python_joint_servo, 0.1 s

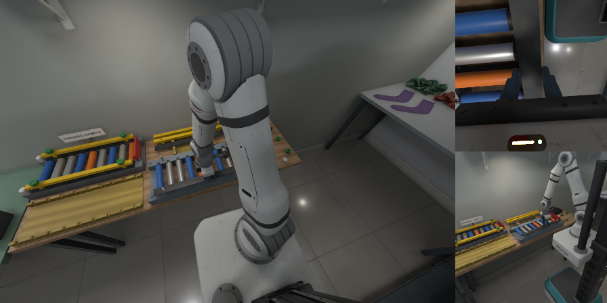R joints -21 20 141 0 18 108, 365 119 86, 0 0 -100, -100 -4 0, 33. Torso joints 522. Base. Camera -4 130 740, 59 -17 -79, -28 -96 0
arm.servo_j([-0.370, 0.354, 2.465, 0.008, 0.322, 1.890])
arm.gripper.move(0.033)
torso.move(0.522)
base.move(0.000, 0.000, 0.000)

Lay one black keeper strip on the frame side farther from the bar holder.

arm.servo_j([-0.370, 0.403, 2.468, 0.014, 0.269, 1.884])
arm.gripper.move(0.025)
